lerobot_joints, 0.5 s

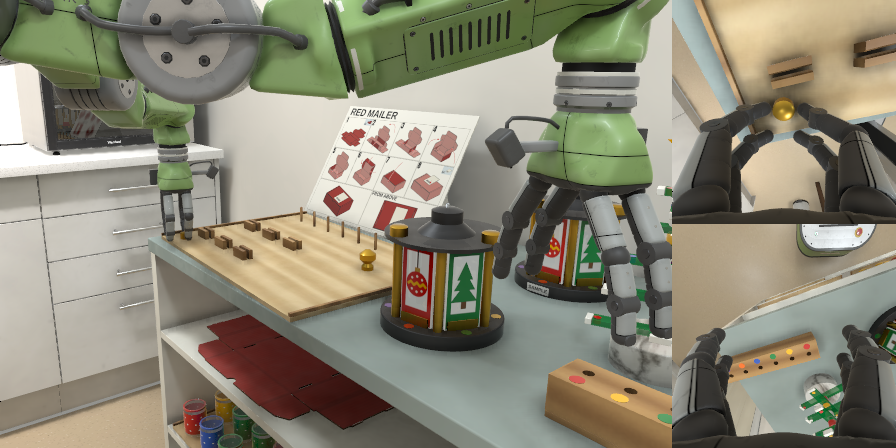R joints 18 -17 85 38 130 135 21, 484 -331 176, 0 0 -100, 0 100 0, 126, tips 18 -74 147, 18 74 147, -18 74 147, -18 -74 147. L joints 66 -30 81 34 32 -102 57, 234 533 24, 0 0 -100, 2 -100 0, 29, tips 19 22 147, 18 -23 146, -18 -20 146, -18 20 146. Torso joints 820. Base. Camera 135 -702 353, 33 91 -25, 94 -34 1
{"right_j1.pos": 18.4, "right_j2.pos": -16.9, "right_j3.pos": 85.4, "right_j4.pos": 37.6, "right_j5.pos": 129.7, "right_j6.pos": 134.9, "right_j7.pos": 21.3, "right_grip.pos": 100, "right_thumb_x.pos": 18.4, "right_thumb_y.pos": -73.8, "right_thumb_z.pos": 146.7, "right_index_x.pos": 18.4, "right_index_y.pos": 73.7, "right_index_z.pos": 146.7, "right_middle_x.pos": -18.4, "right_middle_y.pos": 73.7, "right_middle_z.pos": 146.7, "right_ring_x.pos": -18.4, "right_ring_y.pos": -73.7, "right_ring_z.pos": 146.7, "left_j1.pos": 65.6, "left_j2.pos": -30.4, "left_j3.pos": 80.9, "left_j4.pos": 33.9, "left_j5.pos": 31.6, "left_j6.pos": -101.5, "left_j7.pos": 57.0, "left_grip.pos": 23, "left_thumb_x.pos": 18.5, "left_thumb_y.pos": 22.0, "left_thumb_z.pos": 146.6, "left_index_x.pos": 18.4, "left_index_y.pos": -22.5, "left_index_z.pos": 146.2, "left_middle_x.pos": -18.4, "left_middle_y.pos": -20.1, "left_middle_z.pos": 146.0, "left_ring_x.pos": -18.4, "left_ring_y.pos": 19.8, "left_ring_z.pos": 146.0, "t1.pos": 820.1, "forward.pos": 0.0, "left.pos": 0.0, "turn_left.pos": 0.0}

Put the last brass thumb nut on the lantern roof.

{"right_j1.pos": 18.4, "right_j2.pos": -16.8, "right_j3.pos": 85.4, "right_j4.pos": 37.6, "right_j5.pos": 129.7, "right_j6.pos": 134.9, "right_j7.pos": 21.3, "right_grip.pos": 100, "right_thumb_x.pos": 18.4, "right_thumb_y.pos": -73.8, "right_thumb_z.pos": 146.7, "right_index_x.pos": 18.4, "right_index_y.pos": 73.6, "right_index_z.pos": 146.7, "right_middle_x.pos": -18.4, "right_middle_y.pos": 73.6, "right_middle_z.pos": 146.7, "right_ring_x.pos": -18.4, "right_ring_y.pos": -73.6, "right_ring_z.pos": 146.7, "left_j1.pos": 63.4, "left_j2.pos": -28.3, "left_j3.pos": 80.1, "left_j4.pos": 32.4, "left_j5.pos": 31.5, "left_j6.pos": -101.3, "left_j7.pos": 59.1, "left_grip.pos": 22, "left_thumb_x.pos": 18.5, "left_thumb_y.pos": 22.1, "left_thumb_z.pos": 146.6, "left_index_x.pos": 18.4, "left_index_y.pos": -22.1, "left_index_z.pos": 146.7, "left_middle_x.pos": -18.4, "left_middle_y.pos": -22.2, "left_middle_z.pos": 146.2, "left_ring_x.pos": -18.4, "left_ring_y.pos": 22.1, "left_ring_z.pos": 146.3, "t1.pos": 820.1, "forward.pos": 0.0, "left.pos": -0.1, "turn_left.pos": 0.0}
